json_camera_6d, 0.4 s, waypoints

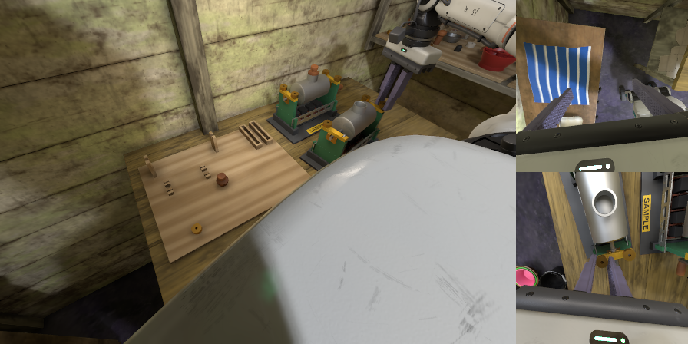R 385 -211 650, 0 64 77, -32 -72 61, 25. L -561 216 122, 0 64 77, 69 -55 46, 128. Base. Head -46 50. Camera 527, 0 -64 -77
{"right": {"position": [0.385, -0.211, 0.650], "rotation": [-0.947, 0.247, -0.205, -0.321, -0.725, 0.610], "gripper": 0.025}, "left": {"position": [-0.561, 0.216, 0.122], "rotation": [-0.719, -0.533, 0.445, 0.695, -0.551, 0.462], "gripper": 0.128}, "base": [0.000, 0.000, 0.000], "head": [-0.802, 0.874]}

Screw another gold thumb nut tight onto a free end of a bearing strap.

{"right": {"position": [0.384, -0.212, 0.651], "rotation": [-0.868, -0.379, 0.321, 0.496, -0.663, 0.560], "gripper": 0.021}, "left": {"position": [-0.561, 0.215, 0.122], "rotation": [-0.719, -0.533, 0.446, 0.695, -0.551, 0.462], "gripper": 0.128}, "base": [0.000, 0.000, 0.000], "head": [-0.802, 0.874]}
